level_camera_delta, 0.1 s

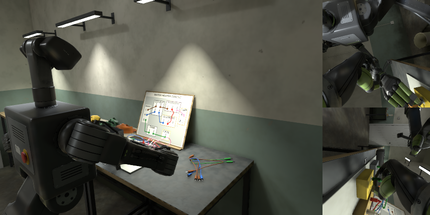R -267 504 1136, 11 61 79, -97 -11 22, 1, tips 17 34 107, 19 55 109, 7 45 63, -10 43 56, -22 42 51. L -333 401 1038, 90 43 -10, 5 13 99, 12, tips 17 -28 106, 17 -66 108, 6 -44 74, -10 -41 66, -21 -39 59. Base. Camera 564, -1 21 98, 100 4 0

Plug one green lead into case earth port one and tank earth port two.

R500510498499500500499t504523483i507474475m500500501r500500499l501500500 L500500500500500500499t500500500i499499499m500501500r500500499l500500499 B500500500
